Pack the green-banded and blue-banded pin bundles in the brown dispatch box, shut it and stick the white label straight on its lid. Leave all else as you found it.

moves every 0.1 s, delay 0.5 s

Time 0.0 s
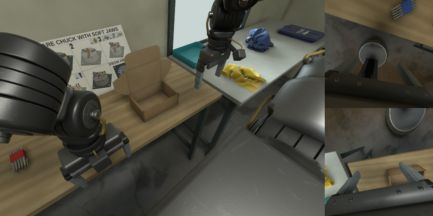C547 R543585362500600500422500437110e597499335 L464598287500600500577500563110e419492260 E461547

hold
E509500
E532500
E564500
E598500
E626500
E643500
E646500
E635500
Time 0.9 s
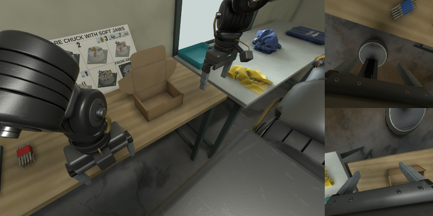C547 R552585359500600500419500442110e604499328 L468598289500600500581500558110e421492265 E464547

E611500
E577500
hold
hold
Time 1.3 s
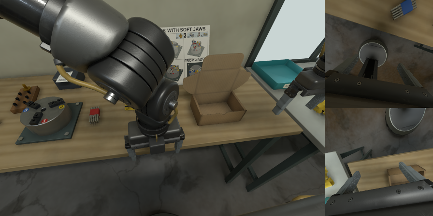C547 R608585317500600500401500489110e638499265 L501598297500600500599500511110e448492299 E494547

hold
hold
hold
hold
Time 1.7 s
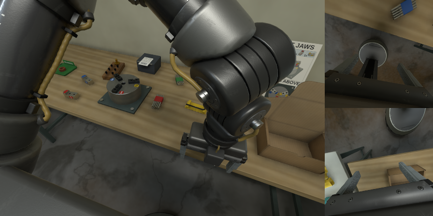C547 R635585265500600500405500532110e640499204 L528598291500600500595500469110e482492314 E518547

hold
B501500496
B503500485
R500500500 B506500468
R501500499 B509500451
L502500499 B512499438
R501501498 B514499431
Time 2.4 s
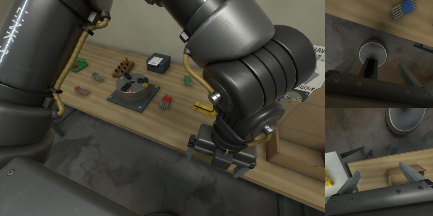C547 R637585256500600500407500538110e638499195 L532598289500600500593500463110e487492315 E522547

B514499428
B514499431
B512499438
B510499447
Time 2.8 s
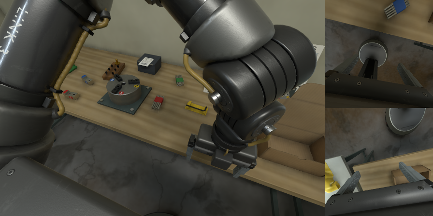C547 R637585256500600500407500538110e638499193 L533598289500600500593500463110e490492316 E522547

B507500461
R499499500 B504500480
R499499501
R498499502 L497500501
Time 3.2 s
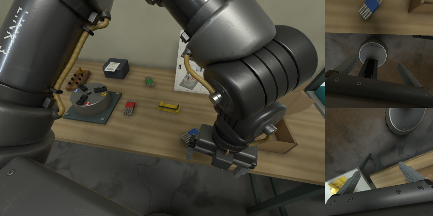C547 R637585255500600500407500538110e638500195 L532598288500600500593500463110e487492315 E522547

hold
hold
R501500500
hold
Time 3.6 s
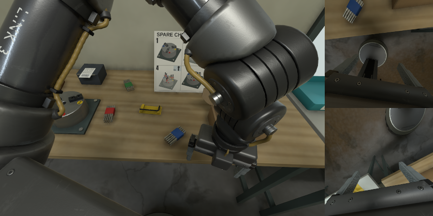C547 R637585255500600500407500538110e638500195 L532598288500600500593500463110e487492316 E522547

hold
hold
L500499506500490498500
L500498512499480497496
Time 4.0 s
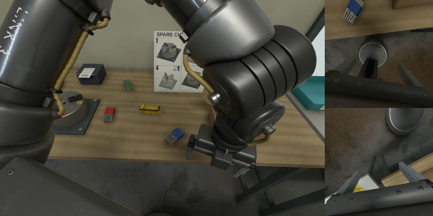C547 R637585256500600500407500538110e638500195 L532598289500600500593500463110e487492315 E522547

L500497520498468495500
L500497526497460494494
L500497529497455493500e475505520
R499500501 L499496530496453493500e474504518
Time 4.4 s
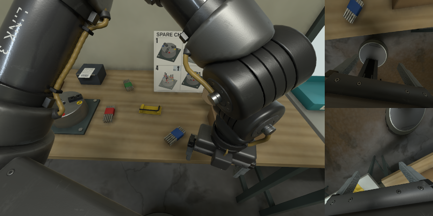C547 R637585256500600500407500538110e638499195 L532598289500600500593500463110e487492315 E522547

R497501502504500504500 L499495530495452494500
R493501505508499508500 L498496531495452494495
R489502508512498513500 L497496531494453494500
R486503510515498516497 L496496531494453494500
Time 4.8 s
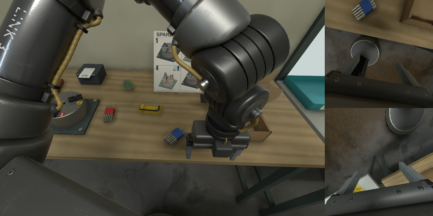C547 R637585256500600500407500538110e638500195 L532597296506600499600494501104e481494322 E522547

R484503511517498518500 L495497531493453494500e474507513
R483502512518498518495 L494497532492454494496e475507511
R484502512517497516500e513561478 L494498529492458495500e477507510
R485502512515496513500e507547484 L494498526493463495500e481507509
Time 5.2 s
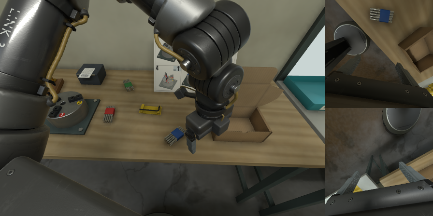C547 R636585257495600505407493537110e640503192 L532595308515599499577488562099e471497329 E522547

R485502512514496512500e500527483 L493499525493465495497
R483501514516495513500e494509480 L491499527492463495500
R481501515518494513496 L489499529491460495500
R479502516521493513500 L488500531491456494500
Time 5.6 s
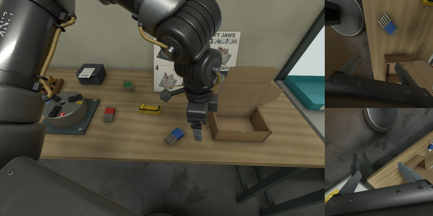C547 R629586261472592527411464529105e647524180 L530594321523597502522492597095e460500335 E522547

R477503518523492512497 L487501533490454494496
R475504521525490511500 L485501534489453494500e477510507
R472505524526488509496 L484502534489454494500e478509506
R466507527527485506500 L482503534488453493500e478511505
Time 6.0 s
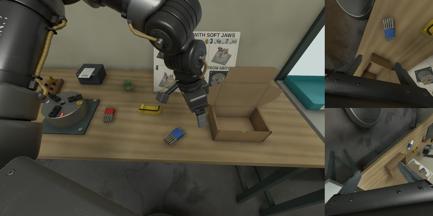C547 R624587266456580541417446517105e647537173 L528594330527596505477502597092e451503339 E522547

R461509529528482502496 L481504534488453493495
R457511532528478498500 L479504534488453493500
R454513533528476494496 L478505534488454493500
R452513531525475491500 L477505534489454493500
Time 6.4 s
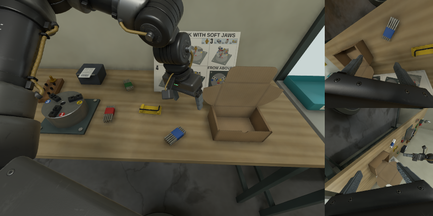C547 R614588274437553557429431485098e646540169 L522593344531595510421520559088e443508343 E522547

R450514530523475488496 L475506533488453493496e481510502
R449513528521474486500 L473507532488453492500
R449514527520474484496e493522582 L473507532489454492497
R449514526518474483500e488509585 L471508532489453492500
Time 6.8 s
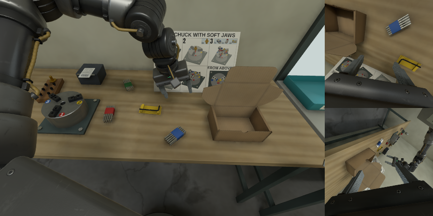C547 R599591286421529554441442444090e652556182 L515595358532594515406533495083e434513345 E522547

R449513525517475483497e483498586 L470509532489453492500
R449513524515476483500 L469509530489454492500
R449513522514476482496 L468510529490454493496
R449512522514477481500 L467509529490453493500
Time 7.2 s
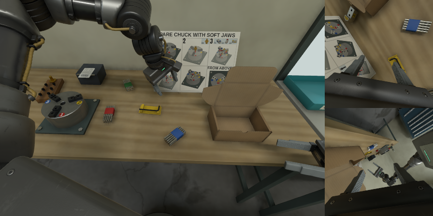C547 R582596296410526536458469415082e654575209 L506597369530593519427535441079e425518346 E522547

R450512522513478480497 L467511528490453493497e491512501
R451512521512480479500 L466510528491453492500e491510500
R451511521511481479497 L464511527492453493500e491511500
R454510520510482478500 L463510526492454493500e493512501
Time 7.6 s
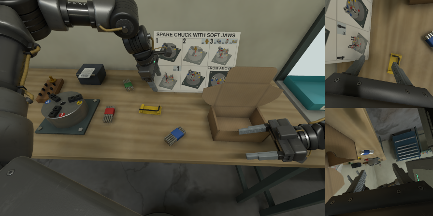C547 R562602307409540510488499401075e648577243 L495601382527593523483528406076e419524347 E522547

R456509519510483478500e430456551 L463510526493453493496e494512501
R460509518509486478500e428453541 L463511525493453493500e497510501
R463509516508488479497e427452531 L463511524494453494500
R472506513506491482500e438461520 L464510523495455494500
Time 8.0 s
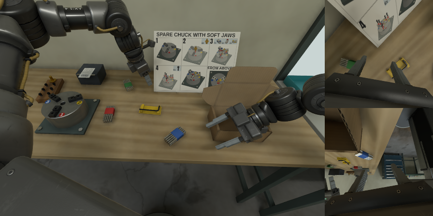C547 R539608317425566491526517405068e630567275 L480605395520595525554511417069e415529347 E522547

R481504509504494487500 L466509521496457495497
R491502505503497493500 L472507517496465496500
L482504512497475497500
L491502506499486499500
